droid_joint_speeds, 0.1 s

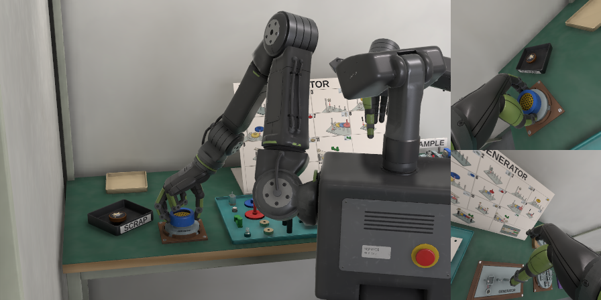R joints 114 9 -81 89 -103 96 -102, 478 46 996, 0 0 -100, 100 0 0, 96, tips 15 -12 123, 21 106 124, 4 106 125, -13 107 122, -28 104 102. L joints 153 -2 142 134 124 -20 123, 263 470 824, 0 0 -100, 23 -97 0, 51, tips 16 -13 124, 24 -80 125, 6 -79 125, -10 -43 55, -22 -42 50. Torso joints 232. Base. Camera -1287 89 1571, 92 16 -34, 17 -98 -1

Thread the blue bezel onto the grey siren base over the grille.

[0.00, 0.00, 0.00, -0.01, 0.00, -0.01, -0.01, 0.00, 0.000, 0.000, 0.000, 0.000, 0.000, 0.000, 0.000, 0.000, 0.000, 0.000, 0.000, 0.000, 0.000, 0.000, 0.000, -0.59, -0.64, -0.75, 0.26, -0.82, 1.59, 0.09, 0.62, 0.000, 0.000, 0.000, 0.000, 0.000, 0.000, 0.000, 0.000, 0.000, 0.000, 0.000, 0.000, 0.000, 0.000, 0.000, 0.000, 0.000, 0.000, 0.00]
